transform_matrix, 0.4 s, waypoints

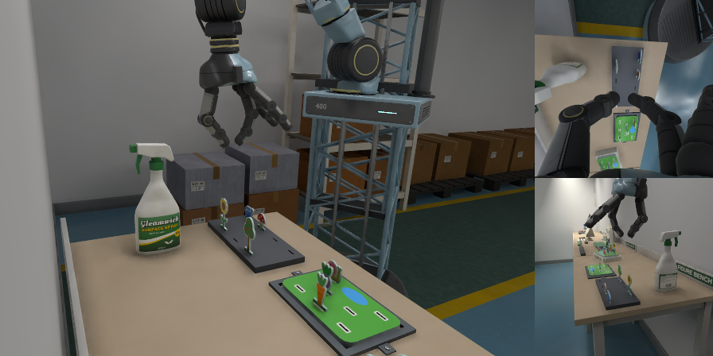R 634 -92 242, -9 6 -99, -83 55 11, 13, tips 0 -19 175, 30 125 157, 0 17 178, -30 124 157. Camera 1365 375 396, -86 -44 -27, -47 88 5
matrix: -0.552 -0.829 -0.094 0.634 -0.834 0.548 0.062 -0.092 0.000 0.113 -0.994 0.242; gripper: 0.013; thumb: 0.000 -0.019 0.175; index: 0.030 0.125 0.157; middle: 0.000 0.017 0.178; ring: -0.030 0.124 0.157

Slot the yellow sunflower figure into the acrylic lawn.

matrix: -0.552 -0.829 -0.092 0.625 -0.834 0.548 0.063 -0.114 -0.002 0.111 -0.994 0.123; thumb: 0.000 -0.020 0.176; index: 0.030 0.124 0.158
